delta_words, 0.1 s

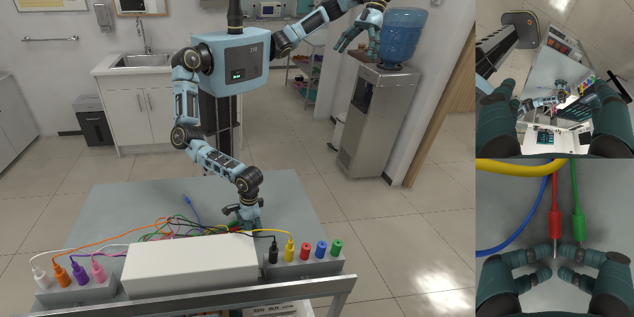R 30 740 632, 0 100 0, -37 0 93, 6, tips 19 -10 109, 19 12 109, -19 11 109, -19 -11 109. L 409 228 977, -33 91 -23, 57 0 -82, 112, tips 19 66 131, 19 -66 131, -19 -66 131, -19 66 131. Base. Camera 734, 0 57 82, 100 1 0

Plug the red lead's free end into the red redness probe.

R right 0 close 6t500505500i500495500m500495500r500505500 L right 0 B500500500
